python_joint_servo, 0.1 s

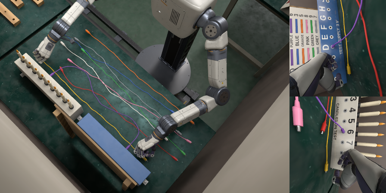R joints 30 45 -28 84 24 -42 -28, 689 -428 47, 47 -57 -67, 79 62 2, 9, tips 17 30 106, 18 64 108, 7 44 74, -10 40 66, -22 39 59. L joints 29 41 -27 87 26 -43 -35, 691 383 46, 53 52 -67, -72 70 -2, 8, tips 17 -30 106, 18 -64 108, 7 -44 74, -10 -40 66, -21 -39 60. Torso joints 635. Base. Camera 933 434 1490, -31 -18 -93, -68 73 9
right.servo_j([0.525, 0.780, -0.488, 1.468, 0.418, -0.735, -0.497])
right.gripper.move(0.009)
right.move_thumb(0.017, 0.030, 0.106)
right.move_index(0.018, 0.064, 0.108)
right.move_middle(0.007, 0.044, 0.074)
right.move_ring(-0.010, 0.040, 0.066)
right.move_little(-0.022, 0.039, 0.059)
left.servo_j([0.506, 0.721, -0.465, 1.512, 0.449, -0.745, -0.605])
left.gripper.move(0.008)
left.move_thumb(0.017, -0.030, 0.106)
left.move_index(0.018, -0.064, 0.108)
left.move_middle(0.007, -0.044, 0.074)
left.move_ring(-0.010, -0.040, 0.066)
left.move_little(-0.021, -0.039, 0.060)
torso.move(0.635)
base.move(0.000, 0.000, 0.000)

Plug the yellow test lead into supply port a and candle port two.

right.servo_j([0.501, 0.689, -0.434, 1.439, 0.199, -0.805, -0.347])
right.move_thumb(0.018, 0.030, 0.106)
right.move_ring(-0.010, 0.040, 0.065)
right.move_little(-0.021, 0.038, 0.059)
left.servo_j([0.483, 0.636, -0.416, 1.489, 0.243, -0.811, -0.466])
left.gripper.move(0.009)
left.move_index(0.019, -0.064, 0.108)
left.move_ring(-0.010, -0.041, 0.066)
left.move_little(-0.022, -0.039, 0.059)
